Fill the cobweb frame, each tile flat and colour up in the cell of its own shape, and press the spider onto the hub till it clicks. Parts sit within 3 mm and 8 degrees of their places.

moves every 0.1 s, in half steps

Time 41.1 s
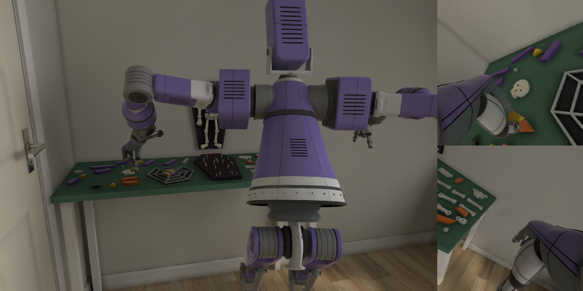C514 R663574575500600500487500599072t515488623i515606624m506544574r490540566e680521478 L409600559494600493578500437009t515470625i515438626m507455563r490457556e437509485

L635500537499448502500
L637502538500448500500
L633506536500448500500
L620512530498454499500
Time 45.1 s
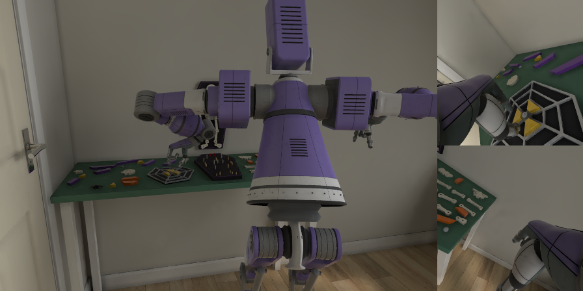C514 R663574575500600500487500599072t515488623i515606624m506544574r490540566e680521478 L451598569475597495596524484015t515474624i515432625m506457572r490460566e434528523

L551462538500536496500m500500502
L579476558498556495500
L602488575496572494500
L610496583496578494500
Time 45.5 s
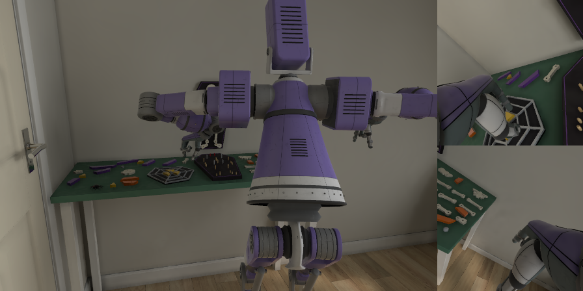C514 R663574575500600500487500599072t515488623i515606624m506544574r490540566e680521478 L468593582479598503581519444015t515475625i515432625m507457574r490460566e435530529

L613500584496580494500
L612500583496580494500
L612500583494580495500e523500552
L613500586494580495500e524496553
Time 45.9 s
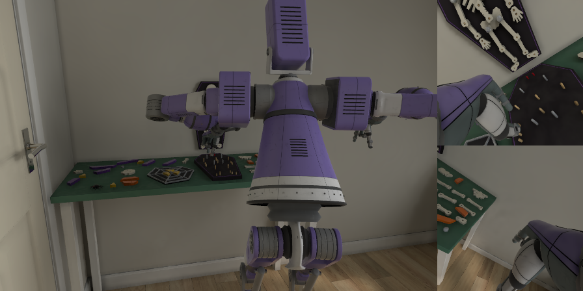C514 R663574575500600500487500599072t515488623i515606624m506544574r490540566e680521478 L492593600486599509537514408015t515475625i515432625m507457574r490460566e440532541

L614500587493582497500e528496554
L613500586495582498500e535496558
L614500587495582498500
L614500587492582499500
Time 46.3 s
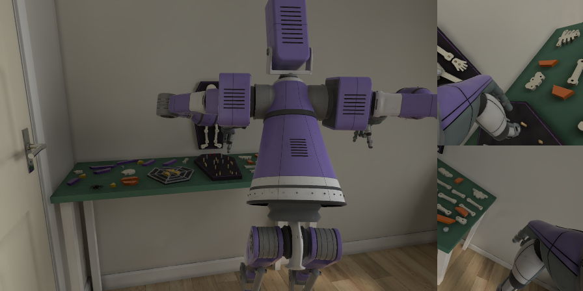C514 R663574575500600500487500599072t515488623i515606624m506544574r490540566e680521478 L516593619492599510479508403015t515475625i515432625m507457574r490460566e448532554

L613500586493580501500
L614502589493580501500
L602506579495574502500e586480576
L595506576497568501500
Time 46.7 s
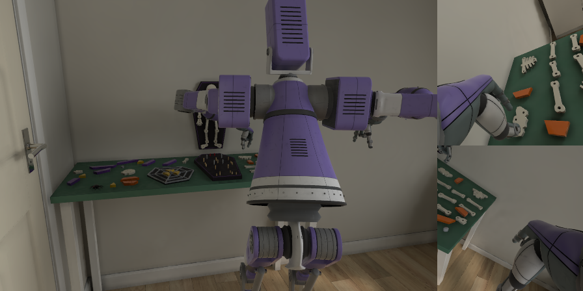C514 R663574575500600500487500599072t515488623i515606624m506544574r490540566e680521478 L539594636495600508429502429015t515474625i515432625m507457574r490460566e464529571

L583514568497560501500
L580530565499556502500
L568540553499546502500
L540536529500528500500
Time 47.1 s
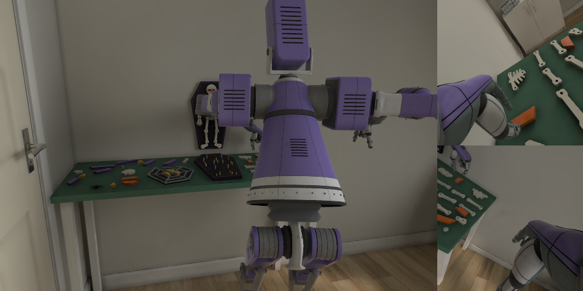C514 R663574575500600500487500599072t515488623i515606624m506544574r490540566e680521478 L555600648497600507409500459015t515474625i515432625m507457574r490460566e486534581

L515524511502512501500
L501512503
hold
L499502502500500500500
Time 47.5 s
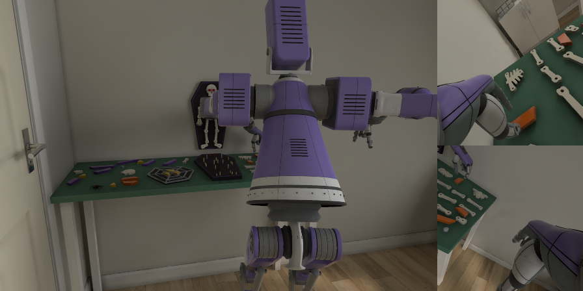C514 R663574575500600500487500599072t515488623i515606624m506544574r490540566e680521478 L556602649496600508408500462015t515474625i515432625m507457574r490460566e490537582

hold
hold
L501506494
L500514489
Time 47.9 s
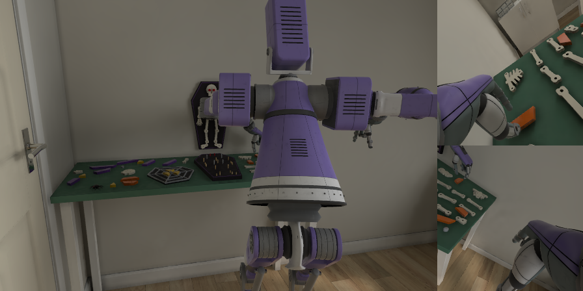C514 R663574575500600500487500599072t515488623i515606624m506544574r490540566e680521478 L556603648497600508408500462015t515474625i515432625m507457574r490460566e490538582

L499524488
L499528493
L501526498
L503520499t500496500i500502500
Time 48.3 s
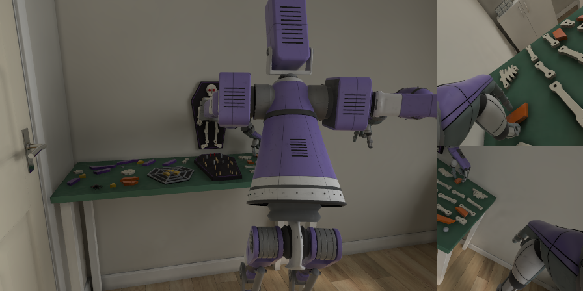C514 R663574575500600500487500599072t515488623i515606624m506544574r490540566e680521478 L556608647496600508408500462015t515474625i515432625m507457574r490460566e489540581

L500512500t500494500i500505500
L497506501t500494500
L500502500t500495500i500505500
Lt500498499i500503499
Lt501492498i501508498m500500499r500500499
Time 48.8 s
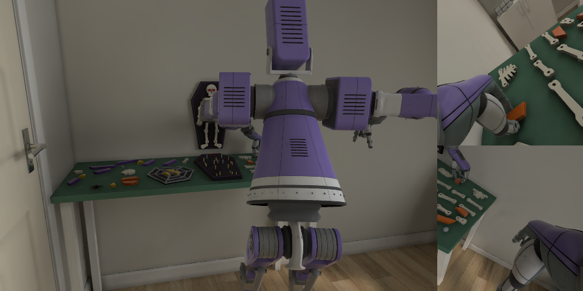C514 R663574575500600500487500599072t515488623i515606624m506544574r490540566e680521478 L556610647497600508408500462009t515470625i515436626m507457574r490460566e490541581

L500500500t501487496i502512496m500500497r500500497
L500492500t501485496i502513496
L500482500i502514496m500500497r500500497
L499470502m500500497r500500497e489476500
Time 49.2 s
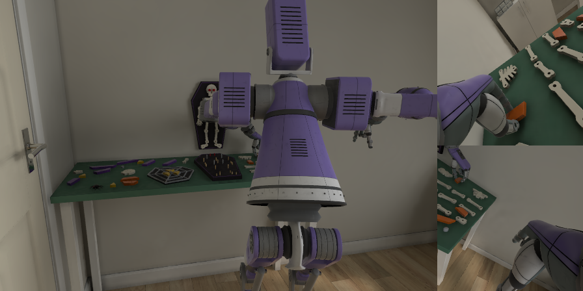C514 R663574575500600500487500599072t515488623i515606624m506544574r490540566e680521478 L556608647496600508408500462007t515468624i515437625m507457571r490460563e489541581

L500464500m500500497
L500474500m500500497r500500497
hold
Lt502485495m500500497r500499497
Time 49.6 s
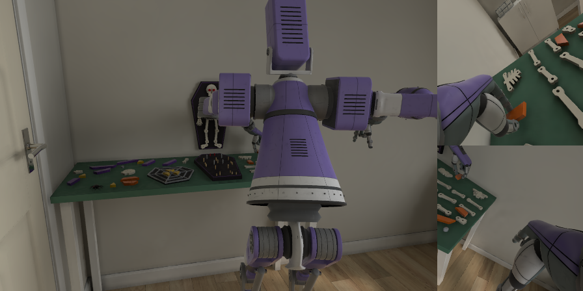C514 R663574575500600500487500599072t515488623i515606624m506544574r490540566e680521478 L556603647496600508408500462007t515468625i515437625m507456567r490460559e488537582

hold
L499496497m500500497r500499498
L495472487
L485446471500502500500
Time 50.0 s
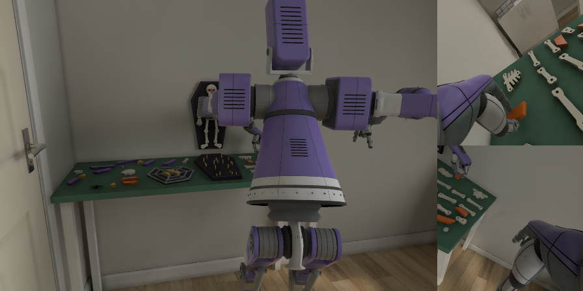C514 R663574575500600500487500599072t515488623i515606624m506544574r490540566e680521478 L555601646496600508408500462007t515468624i515436625m507456564r490458556e486536581

L460448442501508498500t501486496m500499499r500498499
L437468412498512499500e399470457
L417484392498514499500e386478437
L405494385498518499500e384486421
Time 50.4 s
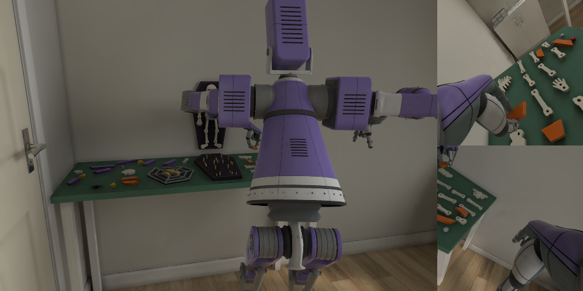C514 R663574575500600500487500599072t515488623i515606624m506544574r490540566e680521478 L544593630498600509405500469007t515468624i515436625m507455563r490457555e467529573

L396502385498518499500e392496409
L394500390498518499500e401496398
L389500397498518499500e412494390
L384502402497518501500
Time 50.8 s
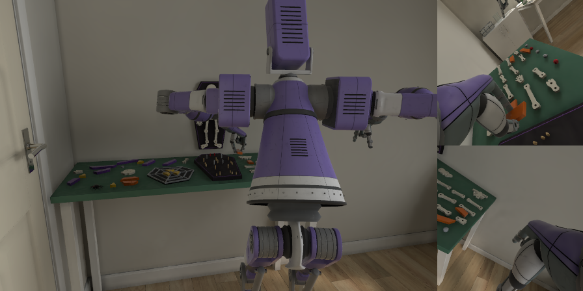C514 R663574575500600500487500599072t515488623i515606624m506544574r490540566e680521478 L522593606499600509402501481007t515468624i515437625m507455563r490457555e445528551

L384502408497518501500
L379502414498518499500
L373502421498518499500
L370502424497518501500
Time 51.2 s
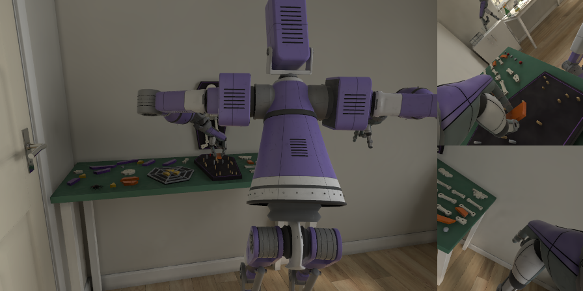C514 R663574575500600500487500599072t515488623i515606624m506544574r490540566e680521478 L500593589501600509400501492007t515468624i515437625m507455563r490457555e434525525

L365508430497518501500
L366516437498518499500
L373530447498516499500e497492448
L395542459497512501500e499502473
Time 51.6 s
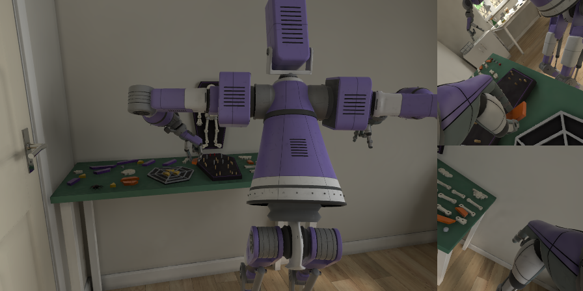C514 R663574575500600500487500599072t515488623i515606624m506544574r490540566e680521478 L469596574502600509400502506007t515468624i515437625m507455563r490457555e432522508

L429542477497508501500
L465532491
L487518499
hold
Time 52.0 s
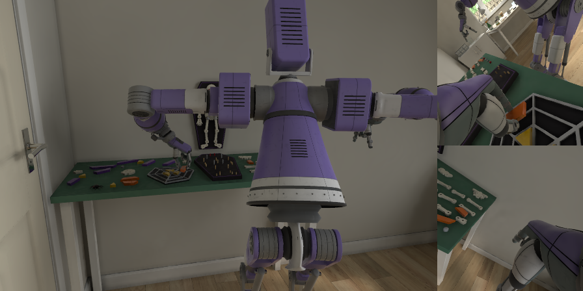C514 R663574575500600500487500599072t515488623i515606624m506544574r490540566e680522478 L459603570503600508400502509007t515468624i515437625m507455563r490457555e432523508

hold
hold
L500510500499502502500
L497520501
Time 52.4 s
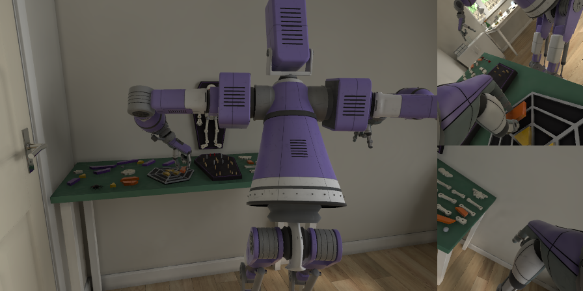C514 R663574575500600500487500599072t515488623i515606624m506544574r490540566e680521478 L459604570502600507401501510007t515468624i515437625m507455563r490457555e432523508

L497522501
L499518502t501490497i502511497
L500510500t500496499i500504499
Lt500501500i500499500
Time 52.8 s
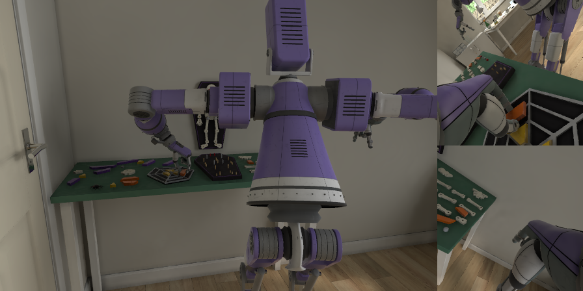C514 R663574575500600500487500599072t515488623i515606624m506544574r490540566e680521478 L459607570502600507401501510008t515468624i515435626m507455563r490457555e432524510

Lt500502500i500499500
Lt500503500i500499500
hold
L500500500501500503500
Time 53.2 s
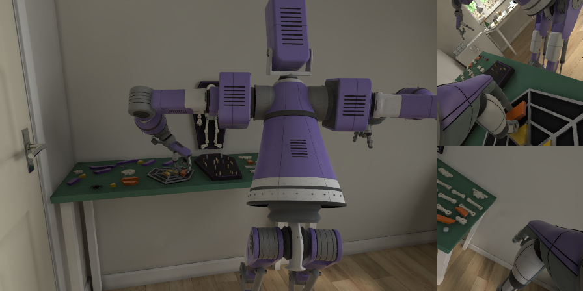C514 R663574575500600500487500599072t515488623i515606624m506544574r490540566e680521478 L459607570501600507401501510009t515469624i515433626m507455563r490457555e432524510

L500494500502500510500t500504501
L500490500503500517500
L495492502
L488496501500500504500t501503500
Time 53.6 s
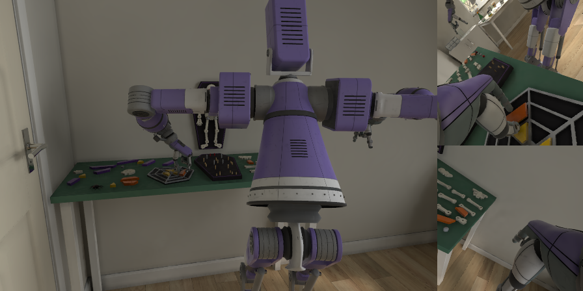C514 R663574575500600500487500599072t515488623i515606624m506544574r490540566e680521478 L458606570493599509401492510013t515472625i515434626m507455563r490457555e432523508

L486500502i500501500m500501504r500502504
L488498501t500500499m500501506r500501505
L497492503t500499500r500501505
L499484506m499499504r500501505
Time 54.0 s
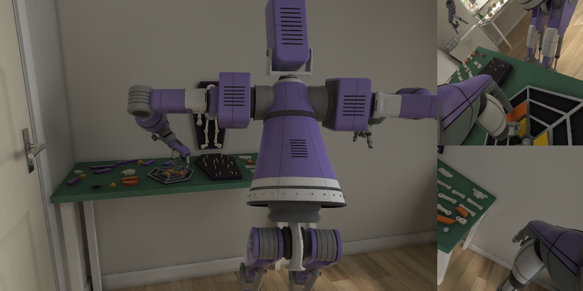C514 R663574575500600500487500599072t515488623i515606624m506544574r490540566e680522478 L456605571493599509401492510012t515472624i515434626m507457568r490458561e432523508

L502478516m499499504r500502504
L502476525r500501504
L503484519m500500502
L501494507m500500502
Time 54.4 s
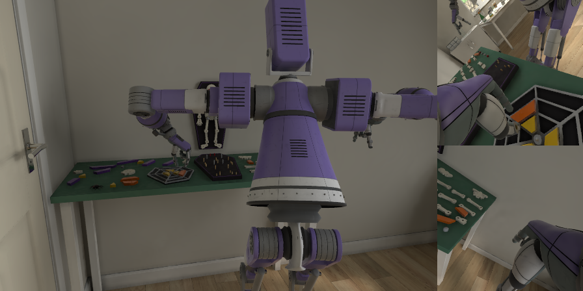C514 R663574575500600500487500599072t515488623i515606624m506544574r490540566e680522478 L457601575493599508401492510012t515472624i515434626m506456572r490460566e432523510

Lm500500502
hold
L502496501t500501500i500499500m500500501
L513478501500502500500
L530460502500506500500
